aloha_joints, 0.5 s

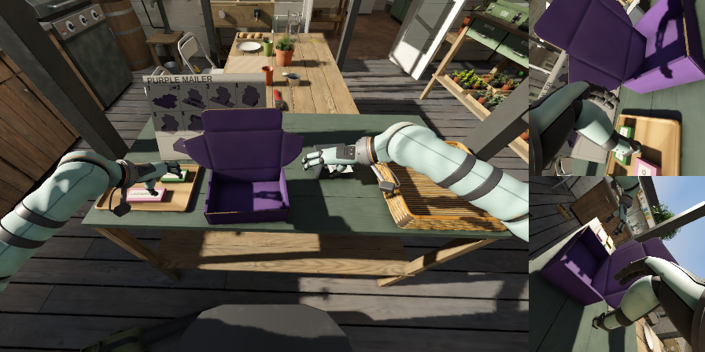R joints 44 64 -37 113 107 -54 -27, 479 -147 172, 29 21 -93, 14 95 26, 64, tips 13 1 104, 18 77 105, 4 78 105. L joints 18 58 -11 120 78 -72 11, 470 275 124, 22 5 -97, -72 68 -13, 66, tips 13 0 104, 18 -78 106, 3 -79 105. Torso joints 258. Base. Head 0 45. Camera 131 0 579, 63 0 -78, 0 -100 0
[0.310, 1.015, -0.183, 2.089, 1.367, -1.255, 0.190, 0.82, 0.013, 0.000, 0.104, 0.018, -0.078, 0.106, 0.003, -0.079, 0.105, 0.768, 1.114, -0.640, 1.970, 1.873, -0.946, -0.478, 0.79, 0.013, 0.001, 0.104, 0.018, 0.077, 0.105, 0.004, 0.078, 0.105, 0.258, 0.000, 0.000, 0.000, -0.001, 0.780]

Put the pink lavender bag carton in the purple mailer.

[0.254, 1.020, -0.120, 2.014, 1.268, -1.310, 0.502, 0.82, 0.013, 0.000, 0.104, 0.018, -0.079, 0.106, 0.003, -0.079, 0.105, 0.771, 1.115, -0.640, 1.971, 1.873, -0.947, -0.475, 0.79, 0.013, 0.001, 0.104, 0.018, 0.078, 0.106, 0.004, 0.077, 0.105, 0.257, 0.000, 0.000, 0.000, 0.001, 0.779]
